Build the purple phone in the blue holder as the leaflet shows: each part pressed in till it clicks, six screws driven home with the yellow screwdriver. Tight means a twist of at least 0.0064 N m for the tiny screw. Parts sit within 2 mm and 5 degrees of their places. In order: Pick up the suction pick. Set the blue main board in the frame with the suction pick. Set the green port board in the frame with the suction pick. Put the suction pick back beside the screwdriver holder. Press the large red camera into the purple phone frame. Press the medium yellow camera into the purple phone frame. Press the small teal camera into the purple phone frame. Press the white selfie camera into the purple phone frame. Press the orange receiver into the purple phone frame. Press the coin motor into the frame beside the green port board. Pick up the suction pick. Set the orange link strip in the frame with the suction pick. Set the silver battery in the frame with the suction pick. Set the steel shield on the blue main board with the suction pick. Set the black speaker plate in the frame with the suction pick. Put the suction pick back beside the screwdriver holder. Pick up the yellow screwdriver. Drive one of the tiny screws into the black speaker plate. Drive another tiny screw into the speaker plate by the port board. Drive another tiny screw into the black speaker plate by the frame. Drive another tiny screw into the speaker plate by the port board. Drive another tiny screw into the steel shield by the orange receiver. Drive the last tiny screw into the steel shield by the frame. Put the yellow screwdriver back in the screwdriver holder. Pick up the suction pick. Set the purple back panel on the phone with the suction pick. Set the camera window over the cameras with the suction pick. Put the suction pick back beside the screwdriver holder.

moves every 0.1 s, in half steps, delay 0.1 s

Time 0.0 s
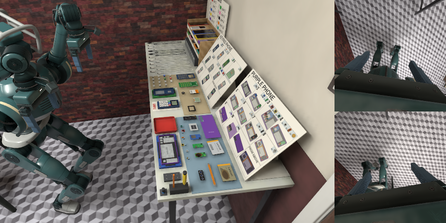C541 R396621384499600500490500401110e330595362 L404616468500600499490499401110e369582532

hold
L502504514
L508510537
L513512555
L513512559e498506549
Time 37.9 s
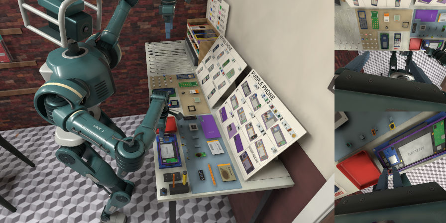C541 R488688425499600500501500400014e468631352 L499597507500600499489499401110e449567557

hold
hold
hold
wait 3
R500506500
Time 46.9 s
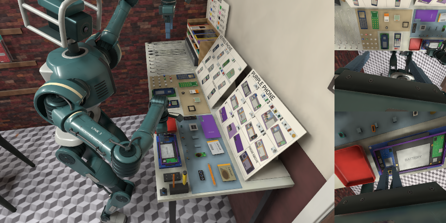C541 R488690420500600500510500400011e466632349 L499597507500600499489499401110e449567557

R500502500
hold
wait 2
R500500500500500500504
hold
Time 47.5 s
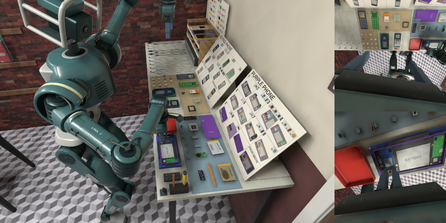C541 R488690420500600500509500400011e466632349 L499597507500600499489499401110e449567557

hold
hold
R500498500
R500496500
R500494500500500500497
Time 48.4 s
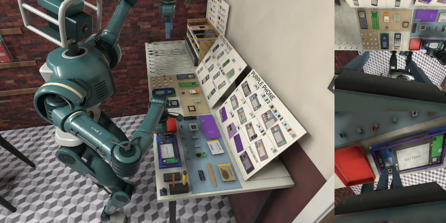C541 R488690420500600500510500401009e466632349 L499597507500600499489499401110e449567557

R500502500500500500497
R500508500
R500514500500500500497
R500516500
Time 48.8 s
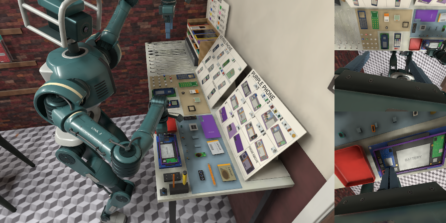C541 R488690420500600500510500401000e466632349 L499597507500600499489499401110e449567557

hold
hold
hold
hold
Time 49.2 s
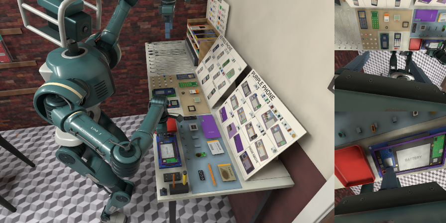C541 R488691420500600500510500401000e466632349 L499597507500600499489499401110e449567557

hold
hold
R500502500
R500490500
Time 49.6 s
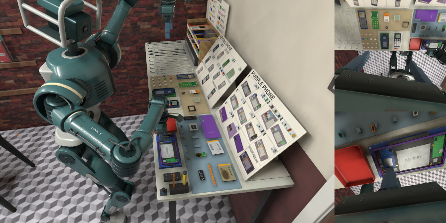C541 R488691420500600500510500401000e466632349 L499597507500600499489499401110e449567557

R505480505
R514476514500500500516
R533484531
R553492550
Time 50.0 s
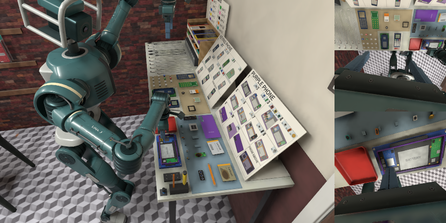C541 R492687423499600500510500401009e468630352 L499597506500600499489499401110e449567557

R572498570500498500500
R584500580
R579502575
R565504563
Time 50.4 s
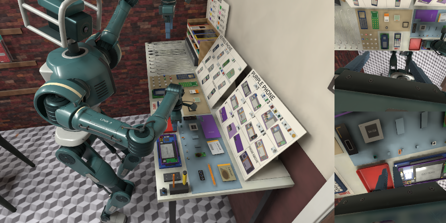C541 R508687439499600500511500401016e477630371 L499597507500600499489499401110e449567557

R543510540
R524514521
R509512507
hold
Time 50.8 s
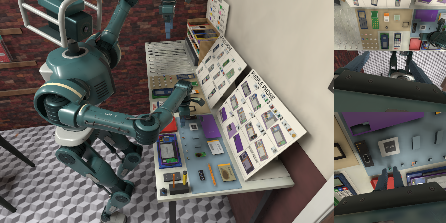C541 R514689444499600500511500401016e479631378 L499597507500600499489499401110e449567557

hold
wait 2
R500506502
R500512502
R500516502
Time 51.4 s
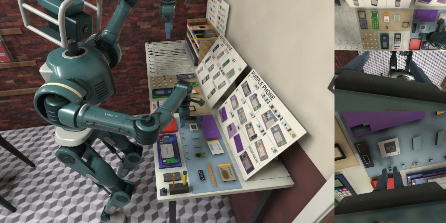C541 R514689444499600500511500401016e479631378 L499597507500600499489499401110e449567557

R500514500
R500512500
R500508500
hold
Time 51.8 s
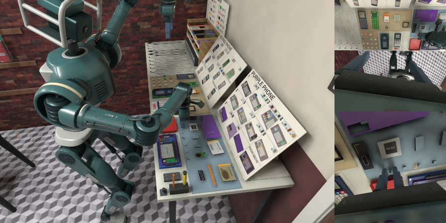C541 R514692445499600500511500401016e479632379 L499597507500600499489499401110e449567557

R500500500500500500497
R500500500
R500500500500500500497
hold
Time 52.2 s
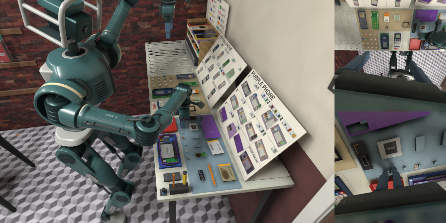C541 R514693445499600500511500401010e479633379 L499597507500600499489499401110e449567557

R500500500500500500497
hold
R500498500
R500490500
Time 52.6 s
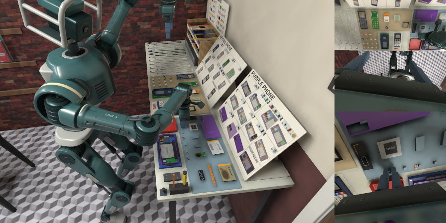C541 R514693445499600500511500401009e479633379 L499597507500600499489499401110e449567557

R500482500
R495478495
R488478486
R470482464
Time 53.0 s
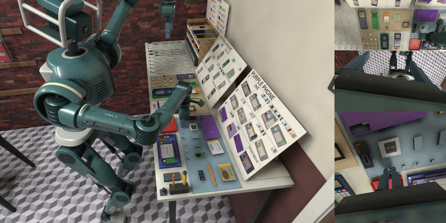C541 R513689444499600500511500401009e479631378 L499597507500600499489499401110e449567557

R450488443
R431494422500502500500
R421498411
R424504417
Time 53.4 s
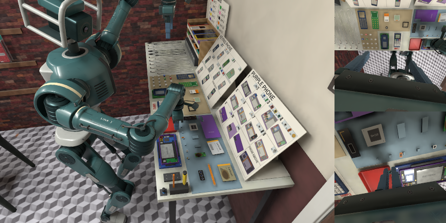C541 R504686433500600500511500401009e475630364 L499597507500600499489499401110e449567557

R436508431
R456512452
R476514474
R490510489
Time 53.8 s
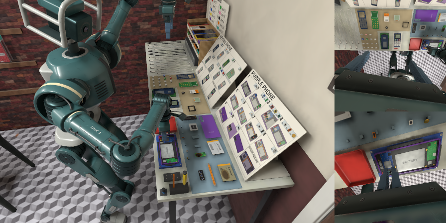C541 R490688418500600501510501401009e465630348 L499597506500600499489499401110e449567557

R497504496
hold
hold
hold
R500504498
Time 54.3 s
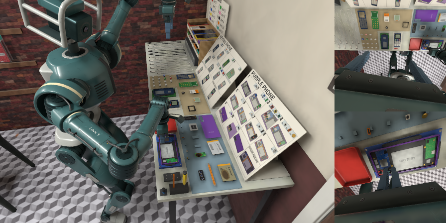C541 R489689417499600500510500401009e464631346 L499597507500600499489499401110e449567557

R500508498
R498510498
hold
R500502500
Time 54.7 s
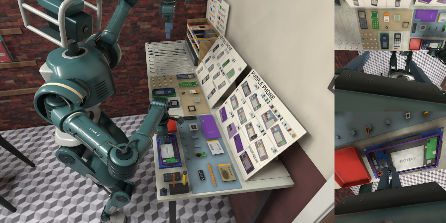C541 R489690417499600500510500401009e464632346 L499597507500600499489499401110e449567557

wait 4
R502498500
R502498502
R502500502
hold
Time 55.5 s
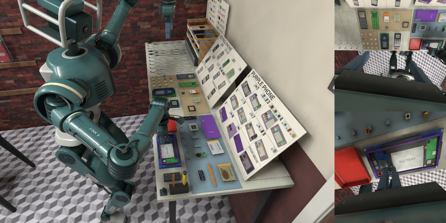C541 R489690417499600500511500401009e464631346 L499597507500600499489499401110e449567557

R500502500
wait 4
R500498498
hold
R498500500
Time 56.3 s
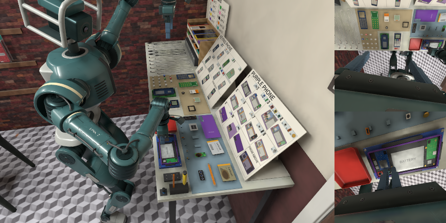C541 R489690417499600500510500401009e464631346 L499597507500600499489499401110e449567557

R498502500
hold
hold
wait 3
R500500500500502500504
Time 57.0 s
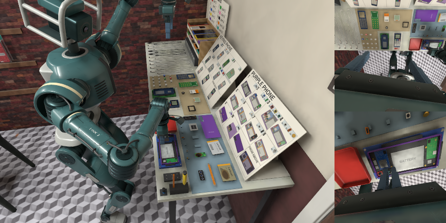C541 R489690417499600500510500401009e464632346 L499597507500600499489499401110e449567557

hold
R500500500500500500500
hold
hold
R500496500
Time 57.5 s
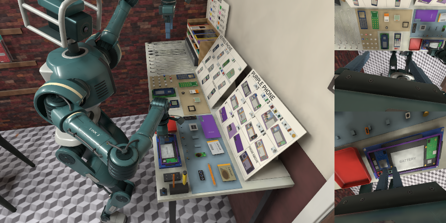C541 R489690417499600500510500401013e464632346 L499597507500600499489499401110e449567557

R500494500500500500497
hold
R498500500500500500497
hold
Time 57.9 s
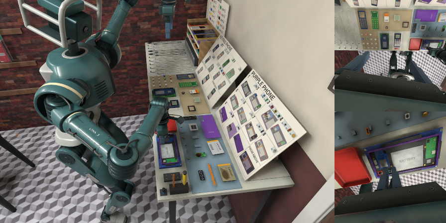C541 R489690417500600500510500401006e464631346 L499597507500600499489499401110e449567557

R498502500500498500497
R500502500
R500506500
R500514500
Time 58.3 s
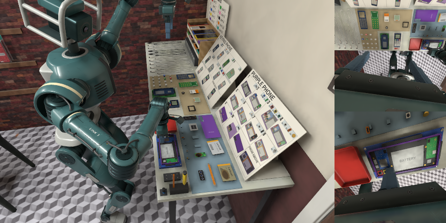C541 R489690417500600500511500401000e464631346 L499597507500600499489499401110e449567557

R500516500
hold
hold
hold
R500514500
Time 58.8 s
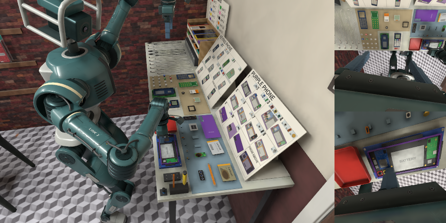C541 R489691417500600500511500401000e464632346 L499597507500600499489499401110e449567557

hold
hold
hold
R500502500
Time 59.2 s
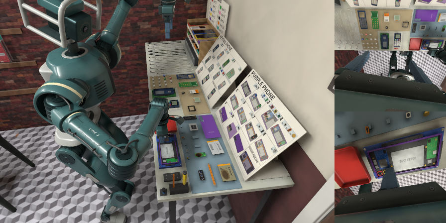C541 R489691417500600500511500401000e464632346 L499597507500600499489499401110e449567557

R502490500500506500500
R505480495500534500500
R515478490500566500514
R537486480500588500500
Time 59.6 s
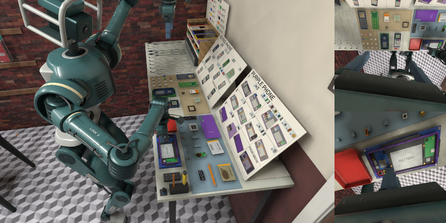C541 R489689416499600500501500400000e464631346 L499597507500600499489499401110e449567557

R560492470500600500500
R583496461500604500500
R596500456500606500500
R587504462500604500500
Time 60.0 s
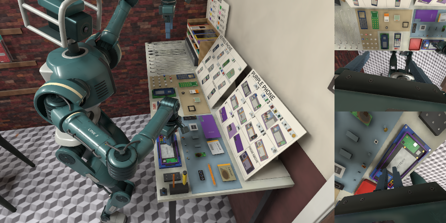C541 R503686409499600500429500430014e464631346 L499597507500600499489499401110e449567557

R572506466498600500500
R545512479498574498500
R523516490500544498500
R508514497500520498500
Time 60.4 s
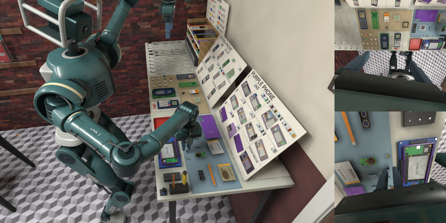C541 R516688403499600500401499485014e466633349 L499597507500600499489499401110e449567557

hold
R500500500
hold
hold
hold
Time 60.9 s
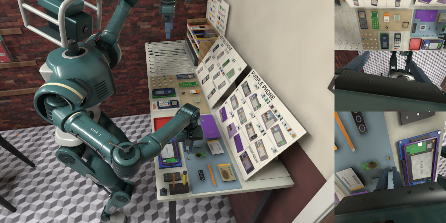C541 R517689403499600500401499490014e466633349 L499597507500600499489499401110e449567557

hold
R500512500
R500522500
R500520502
R502510502
hold
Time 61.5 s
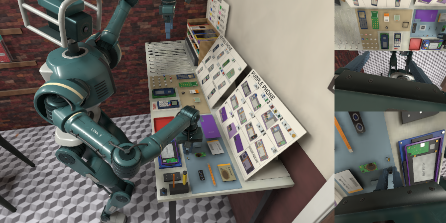C541 R517692403499600500401499490014e466634349 L499597506500600499489499401110e449567557

R500502500500500500497
hold
R500500500500500500497
hold
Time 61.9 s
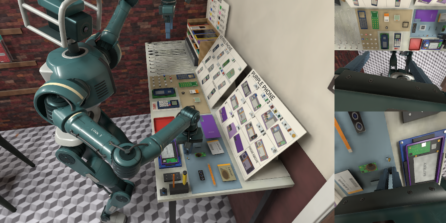C541 R517693403499600500401499490008e466634349 L499597507500600499489499401110e449567557

R500500500500498500497
hold
R500498500
R500490500
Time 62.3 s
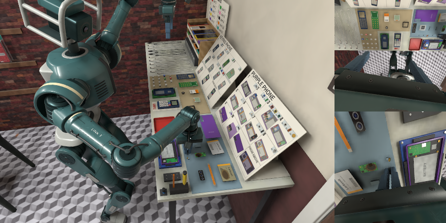C541 R517693403499600500401499489007e466634349 L499597507500600499489499401110e449567557

R498480502
R491474507
R477474518
R448480543
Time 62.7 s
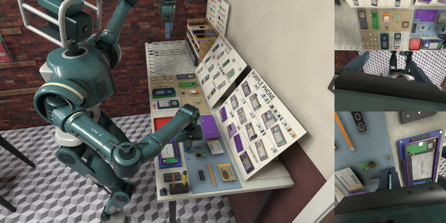C541 R516689404499600500401499489007e466633349 L499597507500600499489499401110e449567557

R422488567e502496502
R409498577
R411502575
R434510555
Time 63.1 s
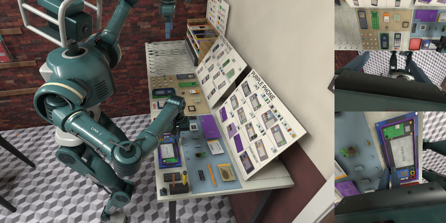C541 R500687418500600500401500489007e467633352 L499597507500600499489499401110e449567557

R461516533
R482512515
R495504505502500500500
hold
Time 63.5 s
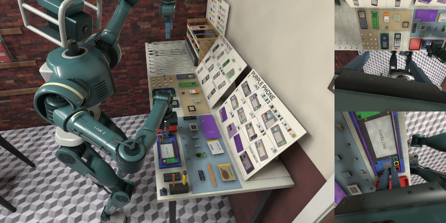C541 R492689424500600500401500489007e468635354 L499597507500600499489499401110e449567557

hold
hold
R500506500
R500510498
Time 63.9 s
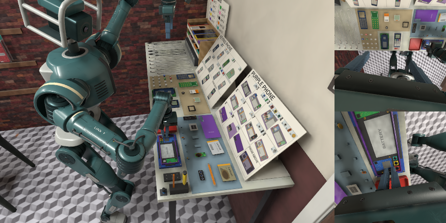C541 R492689424500600500401500489007e468635353 L499597507500600499489499401110e449567557

R500510498
hold
R500502500
hold
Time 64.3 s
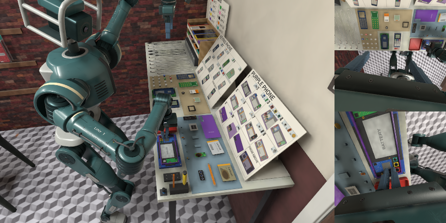C541 R492691424500600500401500489007e468636353 L499597507500600499489499401110e449567557

hold
hold
hold
R500500500500502500506
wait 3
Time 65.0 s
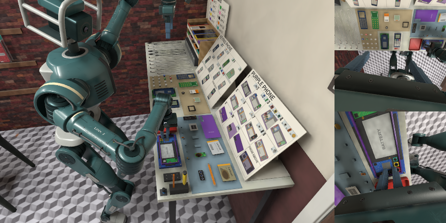C541 R492690424500600500401500490013e468636353 L499597507500600499489499401110e449567557

R500500500
hold
R500498500500500500497
hold
R500498502500500500497
hold
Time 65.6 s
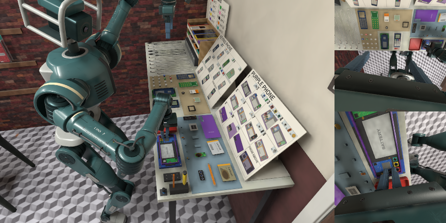C541 R492690424500600500401500490006e468636353 L499597507500600499489499401110e449567557

R500500500500500500497
hold
R500500500
hold
R500502502
R500504500
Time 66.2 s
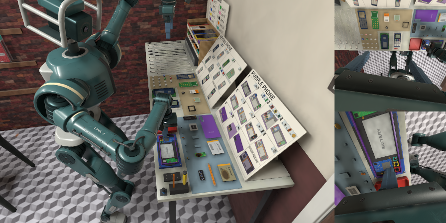C541 R492690424500600500401500490000e468636353 L499597507500600499489499401110e449567557

R500508500
R500514500
R500516500
hold
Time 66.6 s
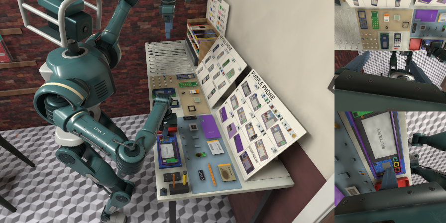C541 R492691424500600500401500490000e468636353 L499597506500600499489499401110e449567557

hold
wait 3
R500502500
R500490500500506500500
R500486500500534500500
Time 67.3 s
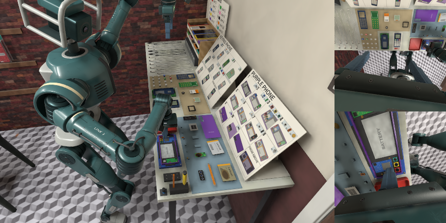C541 R492690424500600501400500491000e468636353 L499597507500600499489499401110e449567557

R498488500500570500500
R498490502500596500500
R505488503500608500519
R513488504500612502500
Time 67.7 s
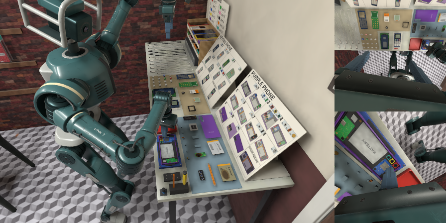C541 R492688425500600501415500552000e468637354 L499597507500600499489499401110e449567557

R521492505500612502500
R529494505498612500500
R537498506498612500500
R544500507500614500500
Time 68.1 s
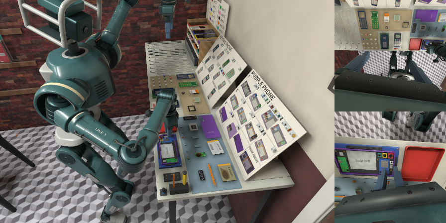C541 R498686426499600500480500598019e469640357 L499597507500600499489499401110e449567557

R550500506500616500500
R548502507500612500500
R546504507500612500500
R537510504498612498500
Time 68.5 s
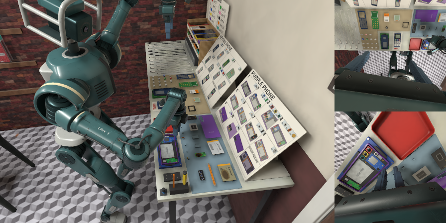C541 R508687427499600501560500580019e471642363 L499597507500600499489499401110e449567557

R531514503498612498500
R521518503500606500500
R512516502500594500500
R506512501500560500500
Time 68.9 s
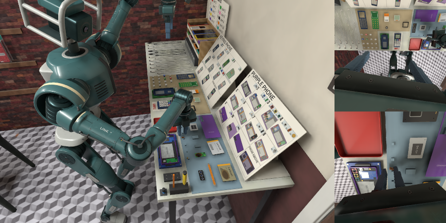C541 R513690428499600500597501523019e471645366 L499597507500600499489499401110e449567557

R502508502500522498500
hold
R500502500500500500500
hold
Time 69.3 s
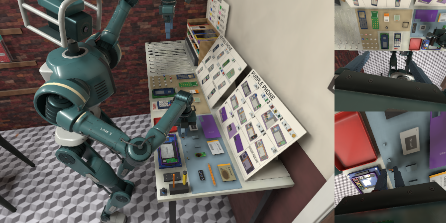C541 R514691428500600500600500505019e471647367 L499597507500600499489499401110e449567557

hold
hold
R500504502500510500500
R502510502500520500500
R502514502500518500500
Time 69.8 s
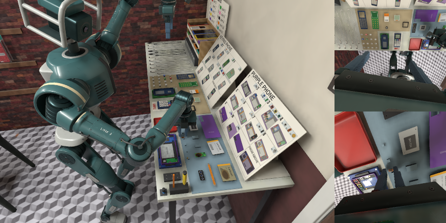C541 R514692428500600500600500498019e471647368 L499597507500600499489499401110e449567557

R502512500500512500500
R500510500
R500508500
hold
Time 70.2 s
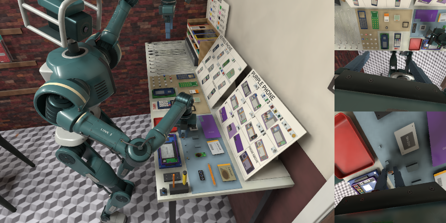C541 R514694428500600500600500493019e471648368 L499597507500600499489499401110e449567557

R500502500500500500497
hold
R500500500500500500497
R500500500500500500497
